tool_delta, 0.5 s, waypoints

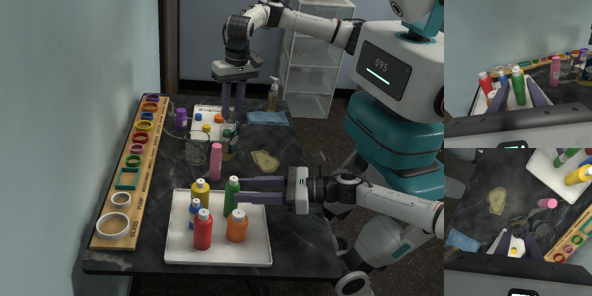R 66 551 991, 0 100 0, -89 0 -45, 31. L 89 615 716, -95 24 19, 20 0 98, 47. Base. Camera 710, 4 56 82, 100 -7 0

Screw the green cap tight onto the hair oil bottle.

R500500500500500500515 L500500528500500500477 B500500500
